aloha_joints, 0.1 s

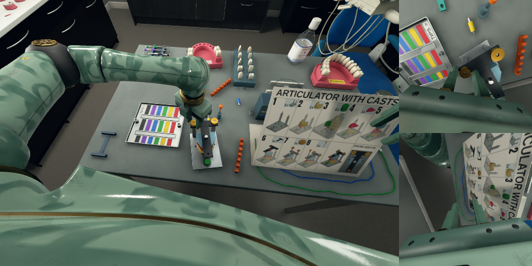R joints 104 70 -90 123 -122 119 88, 368 -312 306, 0 0 -100, 96 27 0, 32. L joints 76 33 -93 107 104 -100 81, 405 119 118, -1 0 -100, -42 -91 0, 34. Torso joints 433. Base. Head 15 60. Camera 102 17 593, 48 13 -87, 26 -97 0
[1.330, 0.573, -1.616, 1.859, 1.813, -1.747, 1.411, 0.31, 1.816, 1.215, -1.575, 2.142, -2.124, 2.073, 1.534, 0.29, 0.433, 0.000, 0.000, 0.000, 0.262, 1.046]

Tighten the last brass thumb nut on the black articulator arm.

[1.331, 0.576, -1.616, 1.865, 1.814, -1.748, 1.415, 0.22, 1.816, 1.216, -1.575, 2.143, -2.124, 2.073, 1.534, 0.29, 0.433, 0.000, 0.000, 0.000, 0.261, 1.045]
